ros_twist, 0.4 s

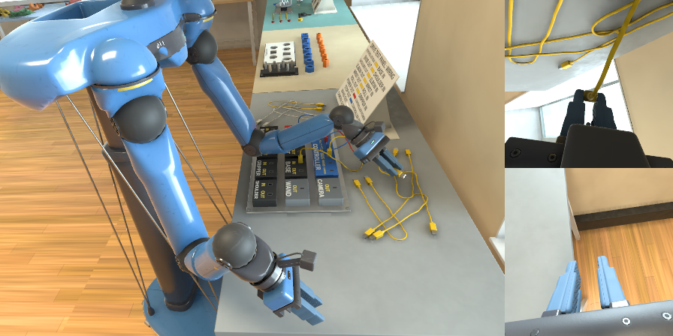R 465 -443 168, 61 2 -80, 13 -99 7, 25. L 681 72 125, 73 -35 -59, 62 71 34, 15. Base. Camera 475 -830 807, -20 78 -60, 98 18 -9

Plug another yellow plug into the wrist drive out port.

right_twist: {linear: {x: 0.000, y: 0.000, z: 0.000}, angular: {x: 0.00, y: 0.00, z: 0.00}}
right_gripper: {position: 0.025}
left_twist: {linear: {x: 0.007, y: -0.090, z: 0.000}, angular: {x: -0.01, y: -0.01, z: -0.13}}
left_gripper: {position: 0.000}
cmd_vel: {linear: {x: 0.000, y: 0.000}, angular: {z: 0.127}}
